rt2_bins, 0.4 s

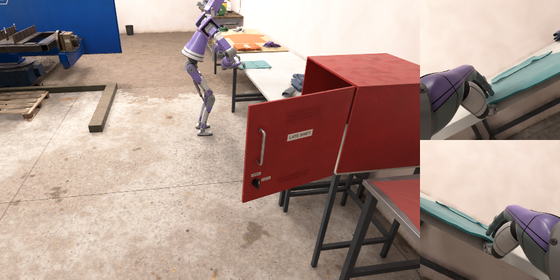R 418 -117 802, 76 14 -64, 65 0 76, 16, tips 16 35 121, 21 64 124, 4 68 124, -13 67 122. L 422 125 806, 65 -15 -75, -75 0 -66, 22, tips 16 -30 124, 21 -65 125, 4 -68 125, -13 -66 122. Base. Camera -408 -3252 1742, 13 86 -50, 99 -15 0

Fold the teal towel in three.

0 128 128 132 127 149 128 255 128 132 127 128 124 127 128 124 127 128 123 128 129 128 132 128 155 128 214 128 125 128 128 131 128 128 129 128 128 131 128 128 128 128
